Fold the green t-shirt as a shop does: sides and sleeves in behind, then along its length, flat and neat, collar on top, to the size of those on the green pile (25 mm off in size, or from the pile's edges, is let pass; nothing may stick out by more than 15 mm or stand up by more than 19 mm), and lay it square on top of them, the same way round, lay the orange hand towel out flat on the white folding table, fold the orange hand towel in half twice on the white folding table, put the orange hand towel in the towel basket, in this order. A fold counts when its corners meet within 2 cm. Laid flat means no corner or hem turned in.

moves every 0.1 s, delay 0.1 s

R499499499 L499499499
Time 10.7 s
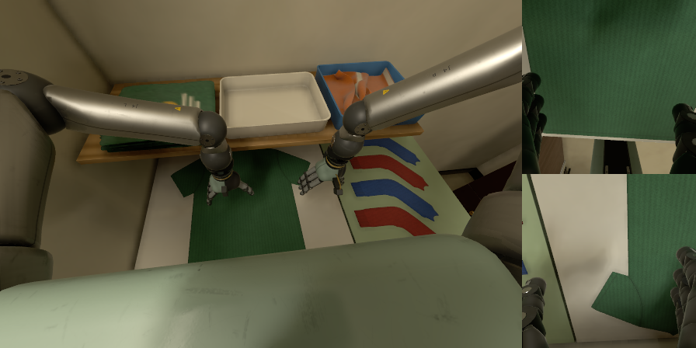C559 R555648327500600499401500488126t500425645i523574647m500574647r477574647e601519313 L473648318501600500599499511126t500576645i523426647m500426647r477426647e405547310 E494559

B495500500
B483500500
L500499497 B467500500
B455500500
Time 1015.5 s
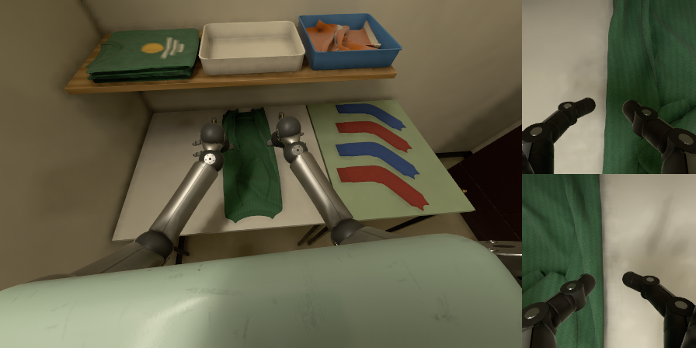C559 R519654380499587550598493516027t500477645i523601631m500522647r477602629e561630276 L456654373488587548599507512028t500524645i523397629m500478647r477398630e428627266 E494559

R491506479499498501500 L505507479500502498500
R491507478499498501500 L506507478499502498500
R492507477499499501500 L506506477499502499500
R493508475499499501500 L506507475499502499500
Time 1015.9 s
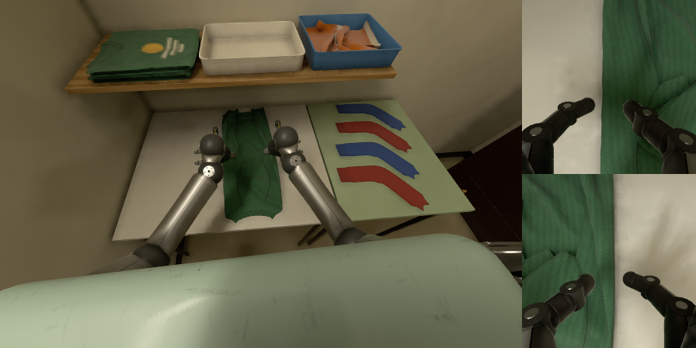C559 R516657371496587548598495518028t500477645i523601631m500522647r477602629e563631270 L458657363491587548599505509028t500524645i523397629m500478647r477398630e426630259 E494559

R494509474499498501500 L506509474499502498500
R495508474499498501500 L507509474
R496508473499499501500 L508509474500501499500
R497509473499500501500 L508509473
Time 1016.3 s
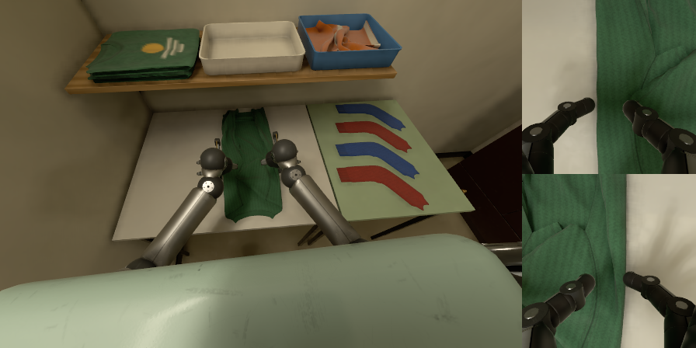C559 R513660361494588547598496520028t500477645i523601631m500522647r477602629e566633265 L461661354494588547600503507028t500524645i523397629m500478647r477398630e424632252 E494559

R498510472 L508509472
R499510472 L508509473
R499509472500500501500 L508509474
R499509474 L508509476500500499500
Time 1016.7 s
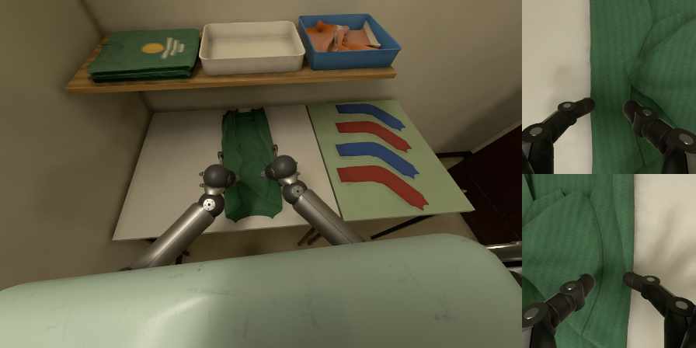C559 R512665348493588547598497520028t500477645i523601631m500522647r477602629e576633257 L465666341494588547600503506028t500524645i523397629m500478647r477398630e415631246 E494559

R499510475 L507510477
R500511478 L507511479
R500511481 L506511482
R500512483 L504512485
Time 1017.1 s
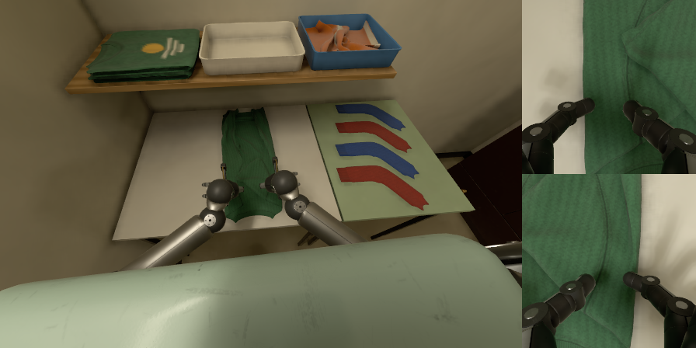C559 R512670339492588547598498520028t500477645i523601631m500522647r477602629e584631255 L467671333495588547600502506028t500524645i523397629m500478647r477398630e410629244 E494559

R500513485 L504513486
R500515488 L503515488
R500515490 L503515490
R500510493 L502509493
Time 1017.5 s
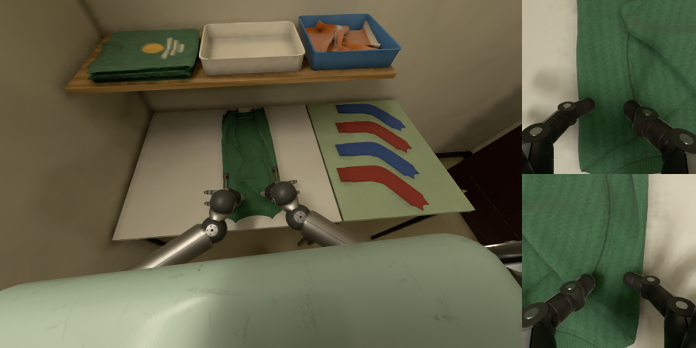C559 R512677334492588546598498520028t500477645i523601631m500522647r477602629e586630253 L469677328495588547600502506028t500524645i523397629m500478647r477398630e409629241 E494559

L501502497500500499500
hold
hold
hold
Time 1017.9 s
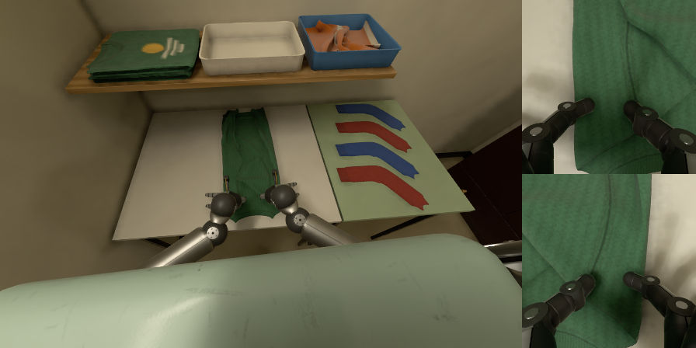C559 R512678333492588546598498520028t500477645i523601631m500522647r477602629e587630252 L469678327496588547600501506028t500524645i523397629m500478647r477398630e410630239 E494559

R500500500 L499500500
R500502500 L499502501
R499503500 L500503501
R499502501 L501502501
R500501502 L501502501
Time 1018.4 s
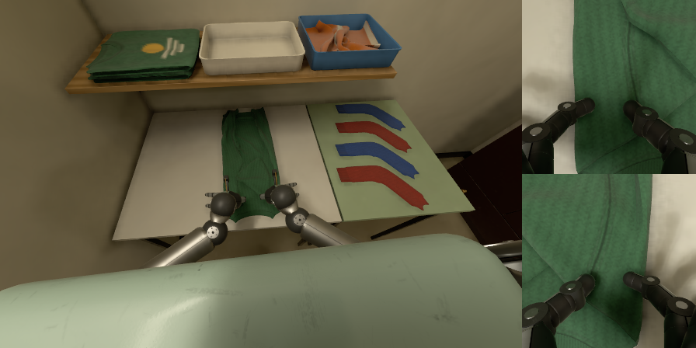C559 R512679333492588546598498520028t500477645i523601631m500522647r477602629e586631252 L469679328496588547600501507028t500524645i523397629m500478647r477398630e411630238 E494559

R500502501 L500502501
R500502501 L500502500
R500502501 L500502500
R500502500 L500503501
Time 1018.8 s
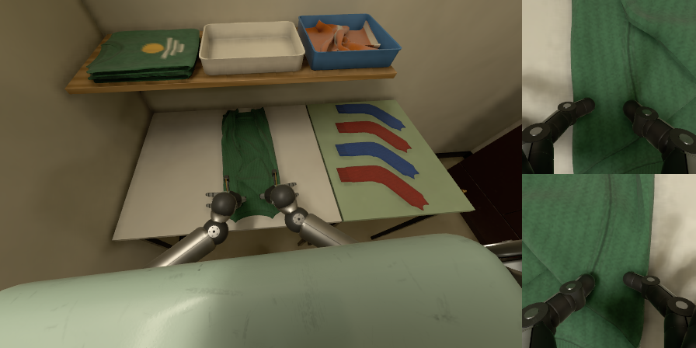C559 R512680334492588546598498520028t500477645i523601631m500522647r477602629e584631251 L469680328496588547600501506028t500524645i523397629m500478647r477398630e412631237 E494559

R500502500
L500501500
hold
hold
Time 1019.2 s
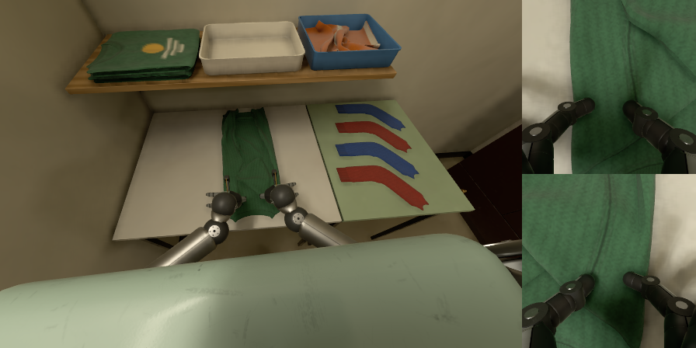C559 R512681335492588546598498520028t500477645i523601631m500522647r477602629e584631251 L469681329496588547600501506027t500523645i523397629m500478646r477398630e413631237 E494559

R499500500 Lt500501500
R499501500 L500502500
R500502500
R500502500 L499502500
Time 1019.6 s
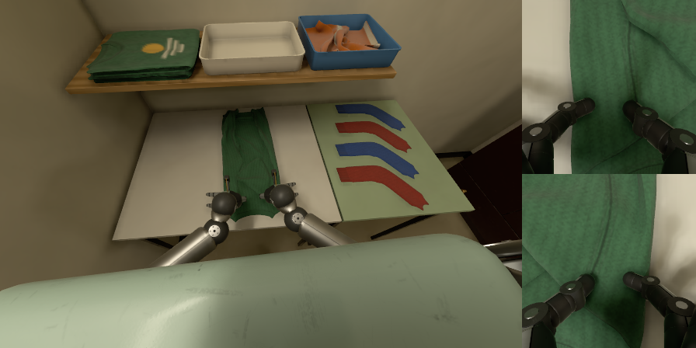C559 R512681335492588547598498520027t500477645i523601631m500522647r477602629e584632251 L469681329496588547600501507027t500523645i523397629m500478646r477398630e413631237 E494559

R500502501
L500503500
R500502500
Rt500499501
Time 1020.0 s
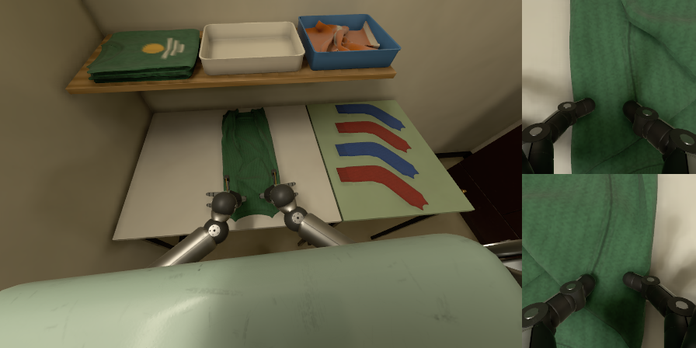C559 R512681336492588547598498520027t500477645i523601631m500522647r477602629e583632250 L469681330496588547600501506027t500523644i523397629m500478646r477398630e414632236 E494559

Rt500498501
Lt500502501
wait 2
R501503498 L500503497m500499501
R501503495t500497501 L500503495
R501504493 L501504493t500502501
R501505493m500501500 L501505492
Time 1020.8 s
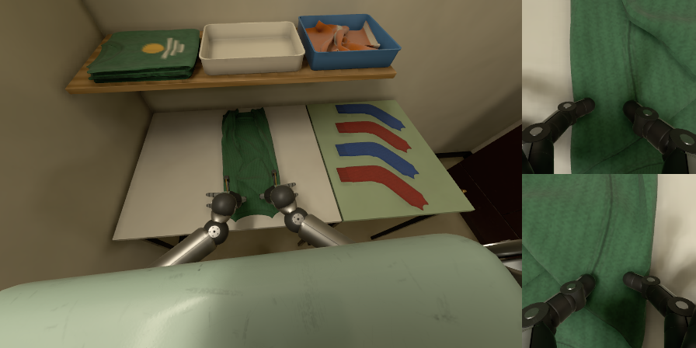C559 R512681334492588547598499520027t500477645i523601631m500522647r477602629e584631250 L469681328496588548600501507028t500523645i523397629m500478647r477398630e413631236 E494559

R502505492 L500506491
R502506490t500497501 L500506490
R502507490 L501507489
R502507490 L501508489
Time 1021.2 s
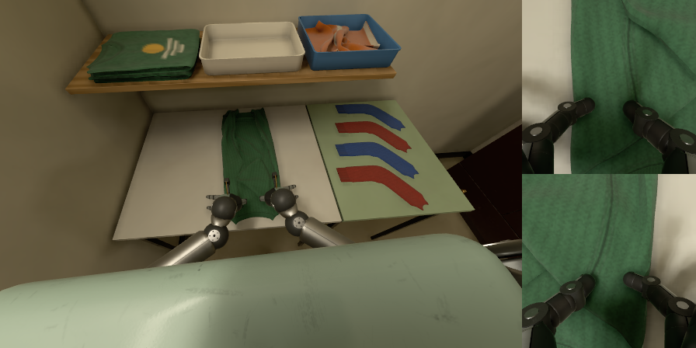C559 R512682332491588547598499520027t500477645i523601631m500522646r477602629e585631250 L469681326496588548600501507028t500523645i523397629m500478647r477398630e411631236 E494559

R502508489t500497501 L501508489t500502502
R503508489 L500508488
R503509489t500496501 L500509488t500503502
R503509489 L500509489
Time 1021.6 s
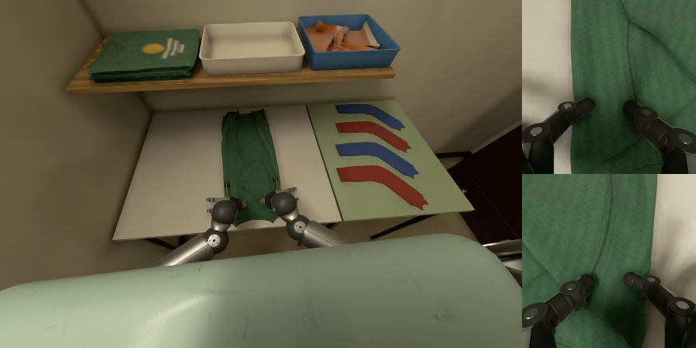C559 R512682329491587548598499520027t500477645i523601631m500522646r477602629e588630250 L470681323497587549600500507027t500523645i523397629m500478647r477398630e409630237 E494559

R503509490 L500509489
R503509490t500496502m500501501 L500510489
R503510490t500498501i500502498m500500501 L500510489t500504501
R502510491t500503500i500501499m500495499r500498501 L500509489
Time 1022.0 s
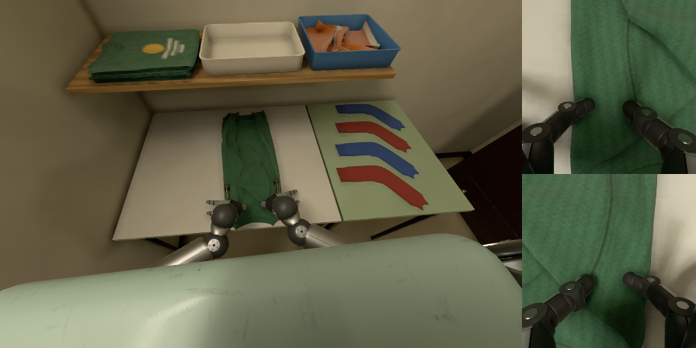C559 R513682326491587548598500520027t500476644i523601631m500521646r477602629e591629250 L471681321497587549600500507027t500523645i523397629m500478647r477398630e407629238 E494559

R502510492t500507498i500498502m500490497r500494505
Ri500494505r500494505
R503509497t500503500i500493506m500495499r500494505
Rm500500501r500494505
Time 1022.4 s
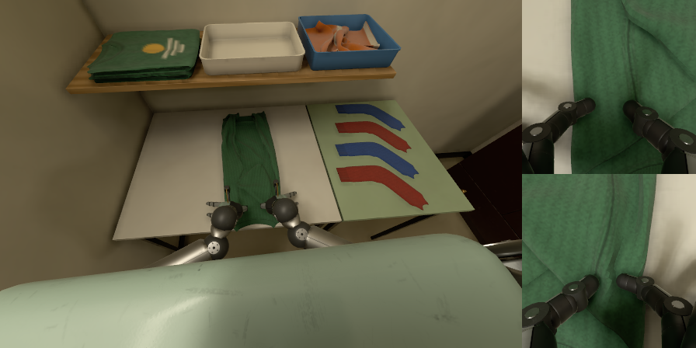C559 R513682325491588547598500520015t500481642i523596635m500514644r477597634e591629251 L471681320497587549600500507027t500524645i523397629m500479647r477398630e406629239 E494559

R503508498t500499502i500498501m500502502r500493505
Ri500501499
Ri500504497r500498501 L499509495m500498501
R503507496498500498500 L499508493497501502500
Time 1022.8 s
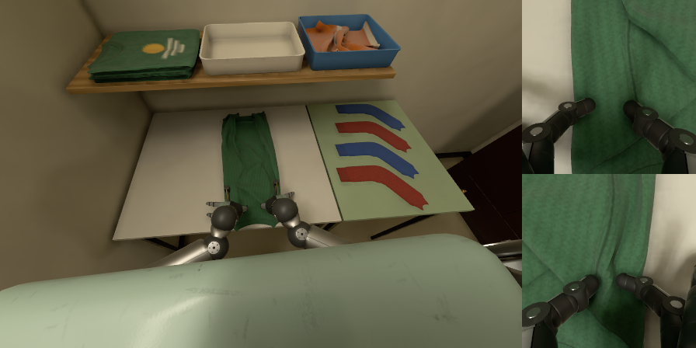C559 R513682325491588547598500520015t500481643i523591639m500514645r477591638e591629251 L471681319497587549600500507027t500524645i523397629m500479647r477398630e406629239 E494559

R504507493i500506495m500502501r500502498 L500507491
R503507492498500498500i500505496m500502501r500504497 L500507491497500502500
R503507492497499498500i500505496r500505497 L500507491497500502500
R503507492497499498500m500502501r500505497 L500507491496501502500m500498500
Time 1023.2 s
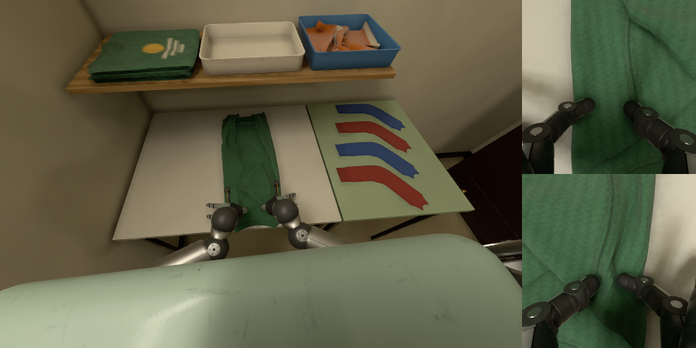C559 R513682323491589546598500520016t500482643i523595636m500515645r477594636e592629250 L471681317496588547600501507028t500524645i523397629m500478647r477398630e405628240 E494559

R503507491497500497500i500505496r500503498 L500507490
R503507491r500502498 L500507490497500501500
R503507491497500498500i500503498m500502501r500502498 L500507491496500501500
R503507490 L500506490m500498501
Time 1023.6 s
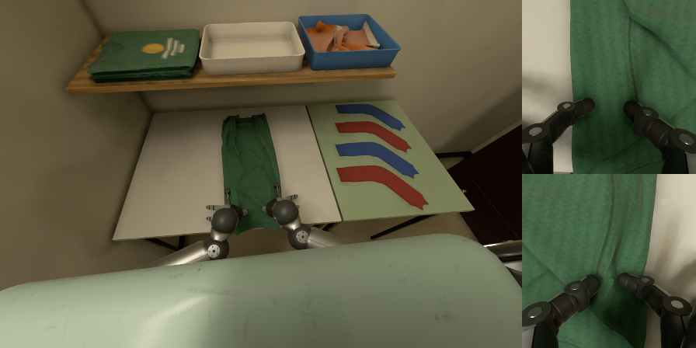C559 R513682321492589544598499520016t500482643i523599632m500516645r477597634e593628252 L471681315497589545600500507028t500524645i523397629m500478646r477398630e405628240 E494559

R502507489497499498500 L500506489497501502500
R503507489497499498500r500501499 L499507490497501502500t500503500
R503507490497500498500i500502498 L500507490496500502500
R503507489497500498500r500501499 L500506489496500502500
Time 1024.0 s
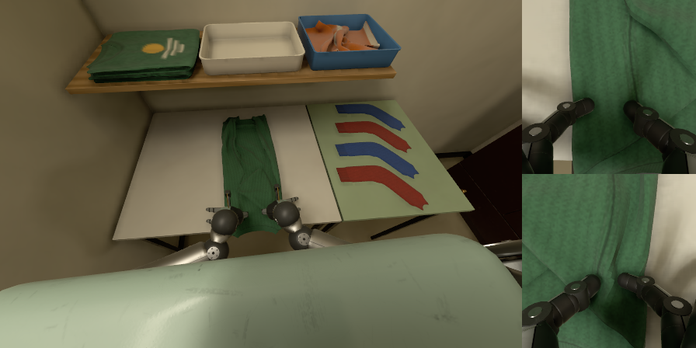C559 R514682318492591542598499520016t500483643i523599633m500516646r477599632e593628251 L472681312497591542600501506029t500524645i523397629m500478646r477398630e404627241 E494559

R502507490496500498500 L500506490496500502500
R503507490 L500506490t500499500i500501501m500503499
R503507489497499497500 L500506490497501501500t500495499i500505504m500509497r500502502
R503507489497499497500 L500506490496501501500t500491498i500506505m500515495r500506505
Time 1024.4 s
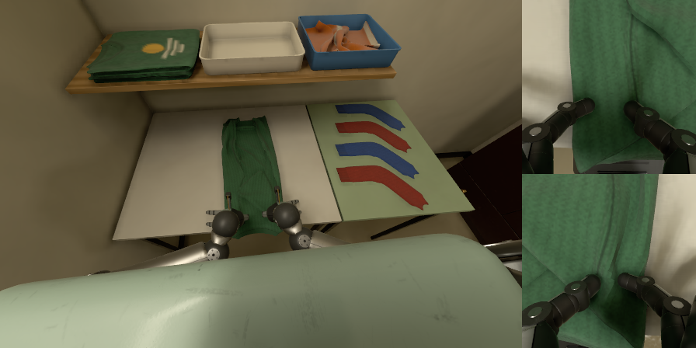C559 R514682314493592539598499520016t500483643i523598633m500516645r477600631e594628251 L472681309496592539600502507027t500524644i523397629m500479646r477398630e403626245 E494559

R503507490497500498500 L500505490t500491498i500506505m500514496r500507506
R503506490497500498500 L499505491497500502500i500506505m500508498r500507505
R502506490497500498500 L499505492t500497500i500506505m500501500r500506505
R502506492497500498500 L499505493497500502500t500499501i500507505m500498502r500507505
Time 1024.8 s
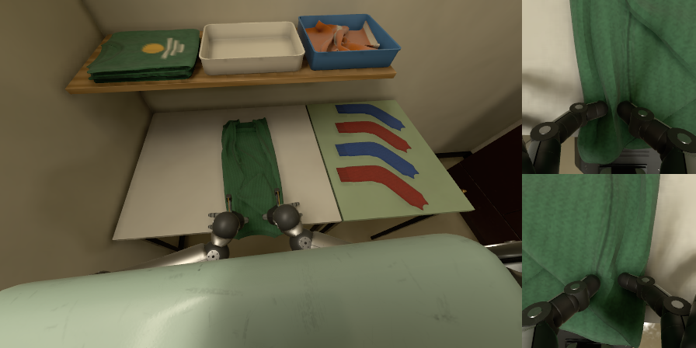C559 R515682311494593536598498520017t500482643i523598633m500517646r477600631e595627253 L473682306496593536600502506008t500517642i523405636m500491642r477406636e402626245 E494559

R503506492 L498504493t500501502i500507504m500496503r500506504
R503506491498500498500 L498505492498501501500i500502501m500496502r500501501
R503506491498500498500 L498505492498501501500i500501500m500497502r500498499
Li500497498m500497501r500497497
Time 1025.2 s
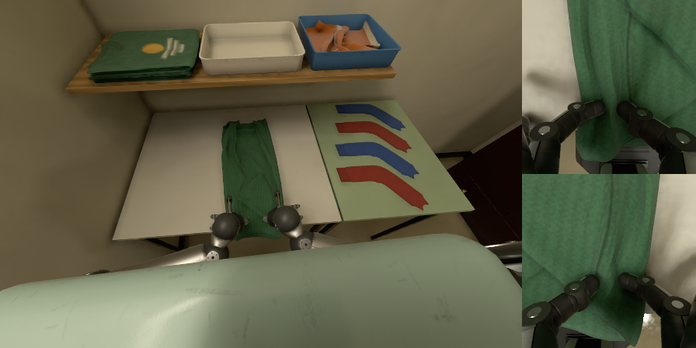C559 R515682309495594534598498520017t500482643i523598633m500517646r477600631e596626254 L473681304496594534600502506011t500517643i523411639m500488644r477410639e402626245 E494559

Lt500502501i500496497r500494495
Li500494496m500497501r500494495
Li500494496r500492494
Li500495497r500492494
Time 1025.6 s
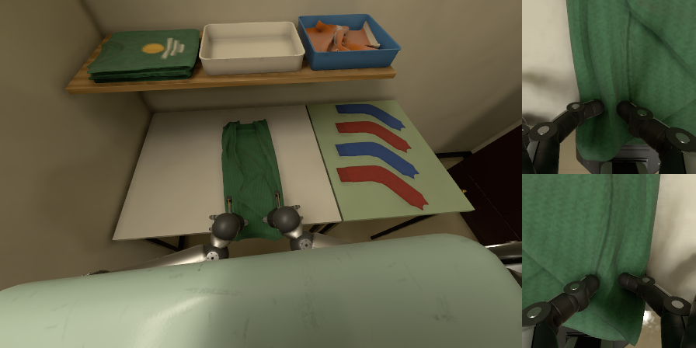C559 R515682309495594534598498520017t500482643i523598633m500517646r477600631e596626254 L473681304496594533600502506012t500517643i523405635m500487645r477406637e402626245 E494559

R502501497t500498501i500504496 L499501497t500502502i500497498m500497502r500496497
R503492497499499498500t500496502m500503501r500501499 L500491497499499502500t500504502i500497497m500494502r500496496
R503483500500499498500t500495501m500505501r500502498 L499483499500499503500t500506501i500496497m500492501r500496496
R501478504501500498500m500506500r500503498 L498479503501499502500t500506501i500493494m500493501
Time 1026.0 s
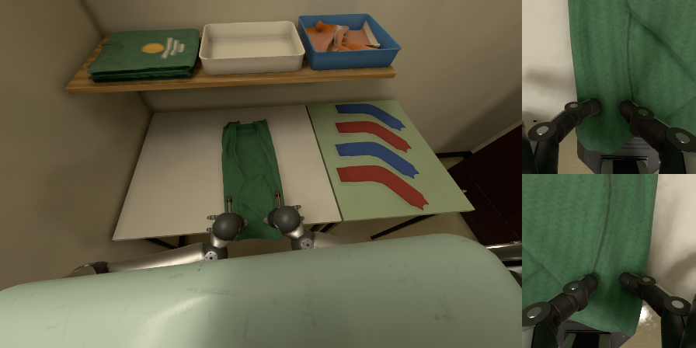C559 R516679308496594533598497521021t500479645i523598634m500518646r477600631e597625257 L473679303494594533600504506018t500519645i523403634m500483646r477402633e400624249 E494559

R500478507502501499500t500496500m500504500 L498478506502499501500m500495500r500496496
R499479511502501499500t500498500 L498478511502499501500i500496496
R497480516502501500500i500504496 L498479517502499501500
R496480522502501500500 L497481521502499501500
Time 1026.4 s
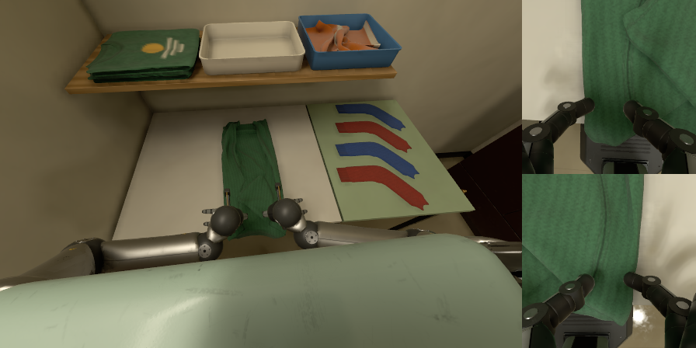C559 R516670312498593536598495519029t500476645i523597634m500523646r477603629e600621268 L472669307492593535600506508029t500524645i523398629m500478647r477403634e396617261 E494559

R496482525503501500500 L497482525503499501500
R497486526503501500500 L496486526503499501500r500496497
R497488527503501500500 L496489526502499501500
R496490528i500504497 L496491527502499501500
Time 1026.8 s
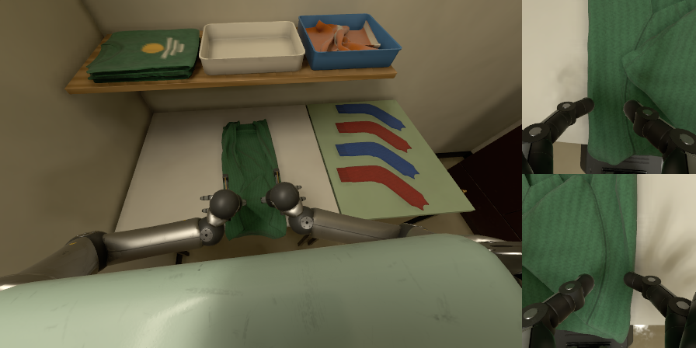C559 R514663323498592539598494518029t500476645i523597634m500523646r477603629e596622272 L470663318490592539599507510029t500524645i523398629m500477647r477402633e398616265 E494559

R496492529502501500500 L497492528r500496496
R496493530502501499500 L497493531502499500500
R495494532503501499500i500504496 L496494532503499501500r500496497
R494495533 L496495533
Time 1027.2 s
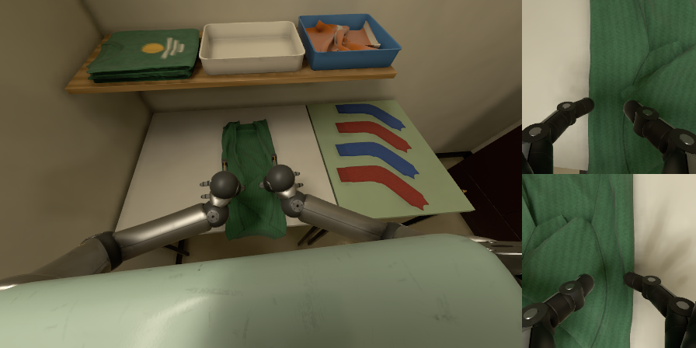C559 R512659339500591542598493516029t500476645i523600632m500523646r477603629e586625274 L468659333489591541599507511029t500524645i523398629m500477647r477401632e404620266 E494559

R494495534502501500500i500504497 L496495534502499501500
R494495534503501500500 L497496534502499500500r500499499
R495496533503501500500 L497496534503499501500
R495498532502501500500i500501499 L497498532
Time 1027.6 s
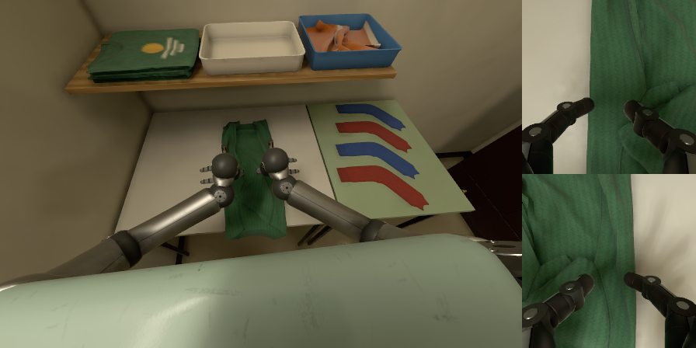C559 R510658352500590545599492515029t500476645i523602630m500523646r477603629e578627276 L467658346488590542599508513029t500524645i523398629m500477647r477397629e412622267 E494559

R495499531 L496498531502500501500
R495499530502500500500 L497499529502500500500
R495499529 L497499529
R495499527 L497499528
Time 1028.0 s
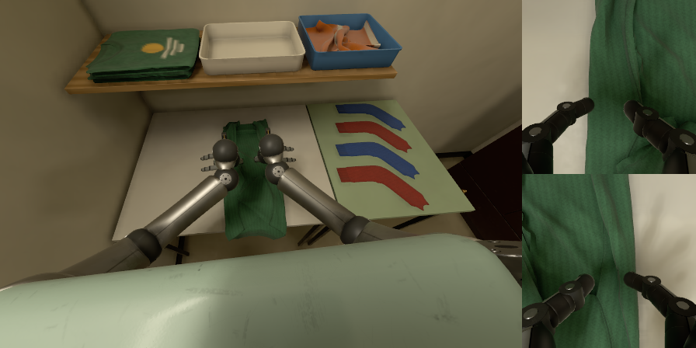C559 R507658367501589546599492514029t500476645i523602629m500523646r477603629e564628279 L465657362487589544599508513029t500524645i523398629m500477647r477398629e425625269 E494559

R496499526 L497499526
R496500526 L497499525
R496499524 L497499524
R496499523 L498499524
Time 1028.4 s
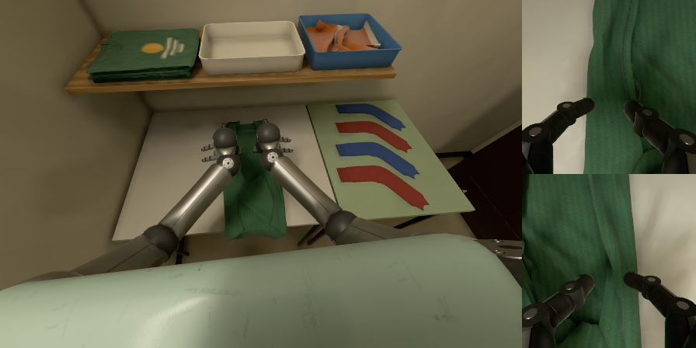C559 R505658379501589546599492514029t500476645i523602629m500523646r477603629e555626283 L463657373486589544599508513029t500524645i523398629m500477647r477398629e435625272 E494559

R496499523 L498499523
R496500522 L498499522
R497499517 L498499517
R499499508500500500500 L499499508
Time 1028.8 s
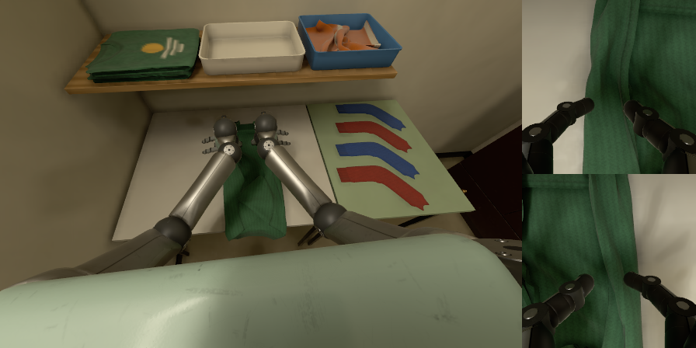C559 R504658388501589546599492514029t500476645i523602629m500523646r477603629e549624286 L462657382486589544599508513029t500524645i523398629m500477647r477398629e440623276 E494559

hold
hold
R500499498 L500499499500500500500
hold
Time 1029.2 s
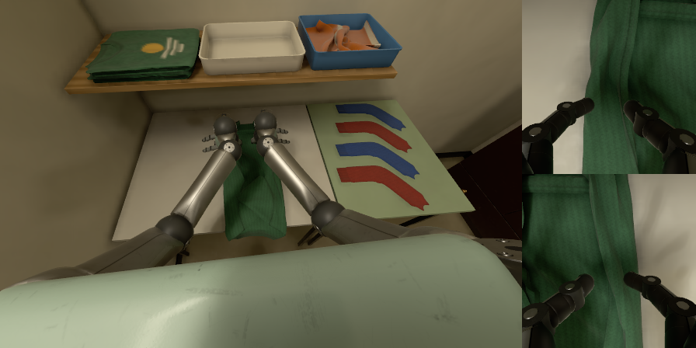C559 R504658389501589546599492514029t500476645i523602629m500523646r477603629e547623288 L462657383486588545599508513029t500524645i523398629m500477647r477398629e442622277 E494559

L500499499
R500501499 L500501499
R500507499e498508500 L500507499e504507501
R500515499e499516501 L500515498e503516501
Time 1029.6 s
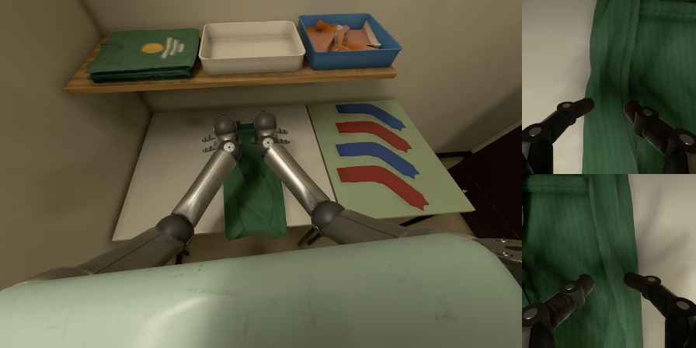C559 R504658389501589546599492514029t500476645i523602629m500523646r477603629e547623287 L462658384486588545599508513029t500524645i523398629m500477647r477398629e443622277 E494559

R500520499e499521501 L501520498e502521501
R500517499e498519501 L500518500e501519502
R500512499e498514501 L500512500e501514502
Le502506501
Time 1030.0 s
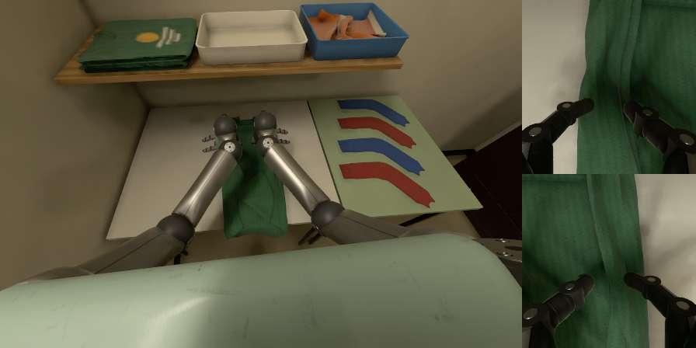C559 R504658389501589546599492514029t500476645i523602629m500523646r477603629e547622287 L462658383486589544599509513029t500524645i523398629m500477647r477398629e443621277 E494559

hold
hold
hold
hold
B501500500
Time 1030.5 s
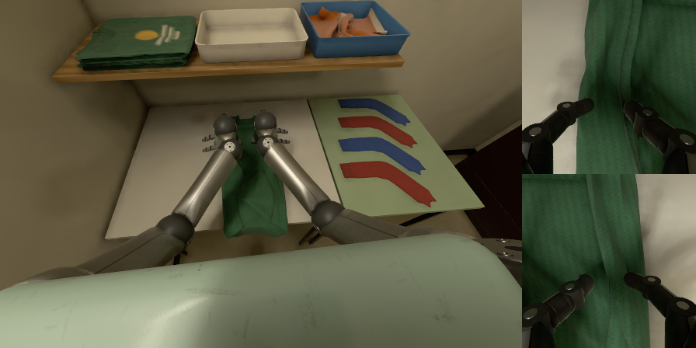C559 R504658389501589546599492514029t500476645i523602629m500523646r477603629e547623288 L462657384486588545599508513029t500524645i523398629m500477647r477398629e443622277 E494559

B507500500
B517501500
B527502500
B536503501
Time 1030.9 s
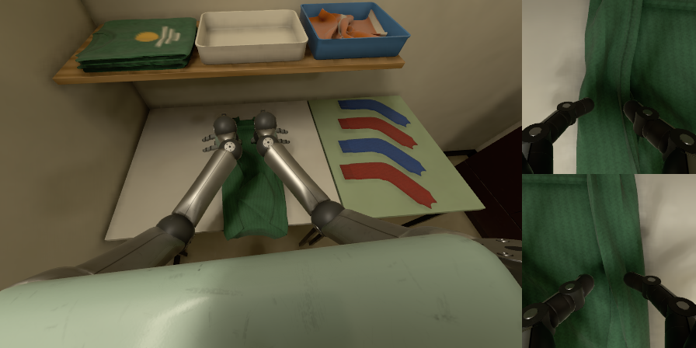C559 R503658390501589547599492514029t500476645i523602629m500523646r477603629e546623291 L462657385486588545599508513029t500524645i523398629m500477647r477398629e442622281 E494559

B543503501
B548503501
B551503501
B552504501
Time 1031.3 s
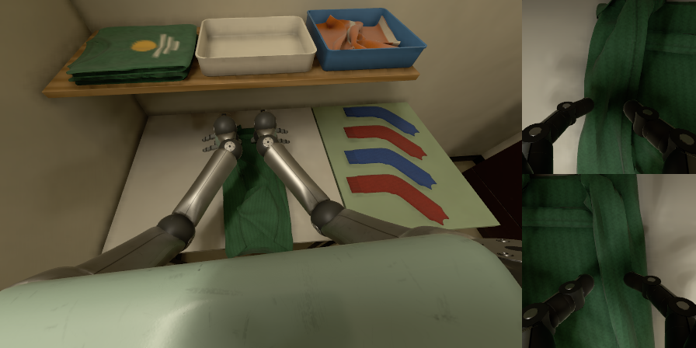C559 R504658389501589546599492514029t500476645i523602629m500523646r477603629e547623288 L462658384486589544599508513029t500524645i523398629m500477647r477398629e443622277 E494559

B550504500
B546503500
B541502501
B533502501
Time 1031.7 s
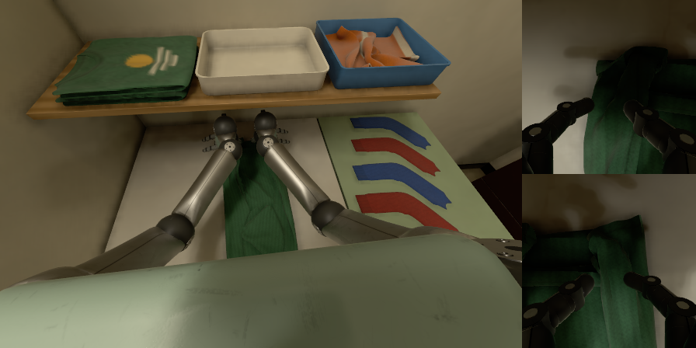C559 R504658389501589546599492514029t500476645i523602629m500523646r477603629e547623289 L462658383487589544599508513029t500524645i523398629m500477647r477398629e442622278 E494559

B523502500
B512501500
hold
hold
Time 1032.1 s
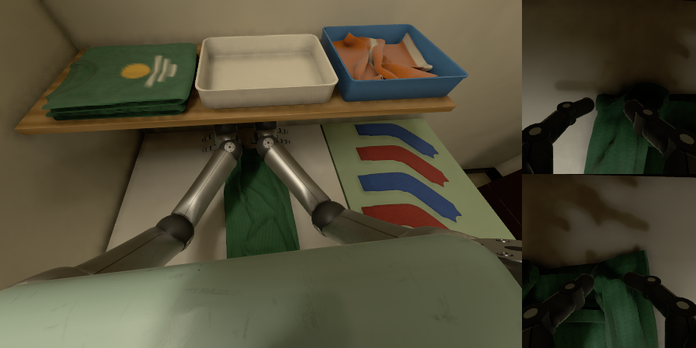C559 R504658388501589546599492514029t500476645i523602629m500523646r477603629e548623286 L463658383487589544599508513029t500524645i523398629m500477647r477398629e442622276 E494559

hold
hold
hold
hold
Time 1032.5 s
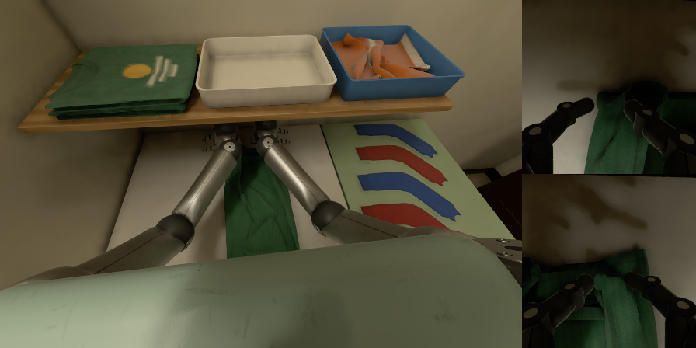C559 R504658389501589546599492514029t500476645i523602629m500523646r477603629e547623288 L462657384486588545599508513029t500524645i523398629m500477647r477398629e442622278 E494559

hold
hold
hold
hold
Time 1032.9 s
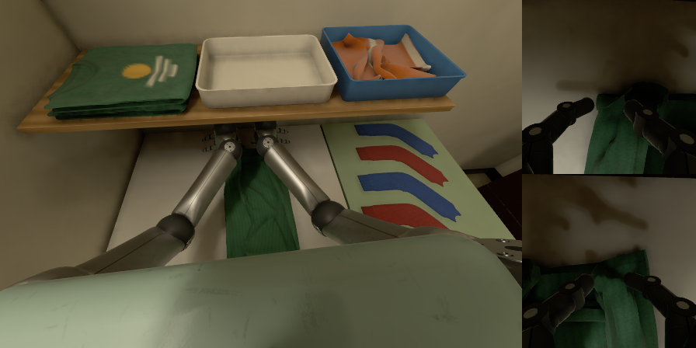C559 R504658389501589546599492514029t500476645i523602629m500523646r477603629e547623288 L462657384486588545599508513029t500524645i523398629m500477647r477398629e443622277 E494559

hold
Re505500501
Re509500502
Re509500502
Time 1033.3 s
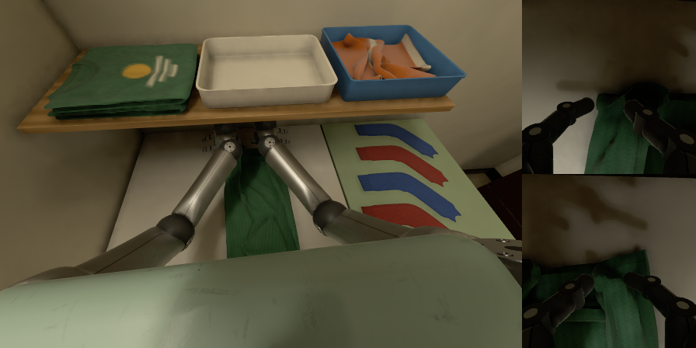C559 R504658389501589546599492514029t500476645i523602629m500523646r477603629e550623288 L462658384486589544599508513029t500524645i523398629m500477647r477398629e443622277 E494559

hold
Re506498503
hold
Re507497505
